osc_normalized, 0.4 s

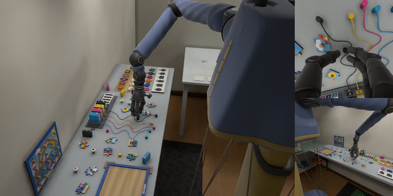R 548 -369 848, 2 5 -100, 32 95 5, 18, tips 0 -21 177, 15 19 178, -15 20 178. Base. Camera 265 1012 1842, 14 -84 -53, -99 -17 1

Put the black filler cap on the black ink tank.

[0.001, 0.002, -0.055, -0.001, 0.007, 0.231, 0.76, 0.000, 0.000, 0.000, 0.000, 0.000, 0.000, 0.000, 0.000, 0.000, 0.000, 0.000, 0.000]
